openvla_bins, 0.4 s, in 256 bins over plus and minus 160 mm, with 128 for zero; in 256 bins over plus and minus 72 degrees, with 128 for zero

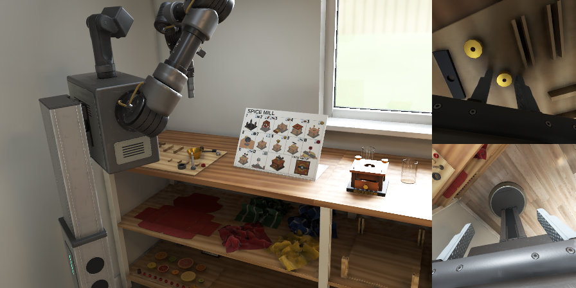R -120 -191 1458, 6 94 32, 54 24 -81, 110. L -380 46 2193, 7 94 33, 89 -21 41, 38. Base. Camera 755, -6 -94 -33

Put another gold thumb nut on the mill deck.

128 128 128 128 128 128 255 128 128 128 128 128 128 1 128 128 128
